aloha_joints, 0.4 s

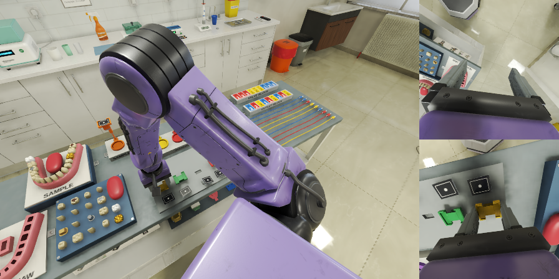R joints 137 -12 2 115 26 -25 20, 435 -197 27, 0 0 -100, 39 92 0, 48. L joints 161 -17 -50 107 52 -89 -29, 380 448 343, 0 0 -100, 0 100 0, 94. Torso joints 826. Base. Head -53 48. Camera 98 -62 649, 40 -53 -75, -80 -61 0
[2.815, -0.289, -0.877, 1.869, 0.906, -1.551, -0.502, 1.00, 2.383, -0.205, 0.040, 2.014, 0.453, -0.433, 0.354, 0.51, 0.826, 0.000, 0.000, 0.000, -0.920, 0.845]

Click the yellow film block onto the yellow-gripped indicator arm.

[2.815, -0.290, -0.877, 1.870, 0.906, -1.551, -0.502, 1.00, 2.529, -0.200, 0.023, 2.041, 0.459, -0.568, 0.397, 0.37, 0.826, 0.000, 0.000, 0.001, -0.919, 0.845]
